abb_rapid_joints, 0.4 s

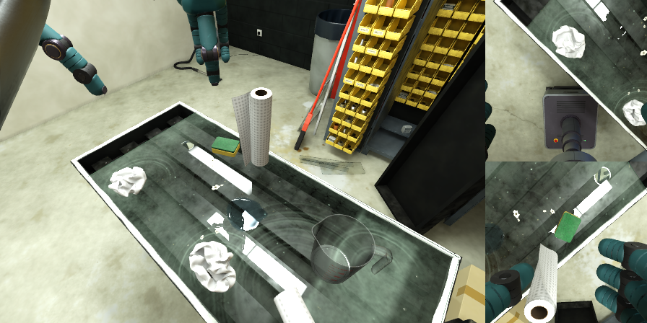R joints -5 59 -20 34 -3 83 -9, 929 -295 1255, 6 0 -100, 100 5 6, 86, tips 0 -59 231, 37 55 234, 0 55 234, -37 55 234. L joints -27 37 -14 79 -12 71 110, 737 50 1315, 0 0 -100, 0 -100 0, 202, tips 0 120 232, 37 -117 234, 0 -117 234, -37 -117 234. Torso joints 242. Camera 284 -354 1537, 69 -1 -73, -5 -100 -4
T_ROB_R: MoveAbsJ [-4.6,58.9,-19.7,34.0,-2.8,83.2,-8.6], vmax, fine, tool0;
T_ROB_R: g_MoveTo 85.6;
T_ROB_R: Set_thumb [0.0,-59.2,231.5];
T_ROB_R: Set_index [36.8,54.8,234.0];
T_ROB_R: Set_middle [0.0,54.7,234.0];
T_ROB_R: Set_ring [-36.8,54.7,234.0];
T_ROB_L: MoveAbsJ [-27.1,36.7,-13.6,78.6,-11.8,71.0,110.1], vmax, fine, tool0;
T_ROB_L: g_MoveTo 201.7;
T_ROB_L: Set_thumb [0.0,119.6,231.8];
T_ROB_L: Set_index [36.8,-116.9,234.5];
T_ROB_L: Set_middle [0.0,-116.9,234.5];
T_ROB_L: Set_ring [-36.8,-116.9,234.5];
Set_torso [242.2];

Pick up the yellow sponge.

T_ROB_R: MoveAbsJ [-4.1,69.3,-21.2,24.1,-1.1,81.4,9.8], vmax, fine, tool0;
T_ROB_R: g_MoveTo 88.2;
T_ROB_R: Set_thumb [0.0,-59.6,231.9];
T_ROB_R: Set_index [36.9,57.1,234.5];
T_ROB_R: Set_middle [0.0,57.1,234.5];
T_ROB_R: Set_ring [-36.9,57.0,234.5];
T_ROB_L: MoveAbsJ [-26.3,35.4,-14.0,79.2,-12.1,71.6,108.9], vmax, fine, tool0;
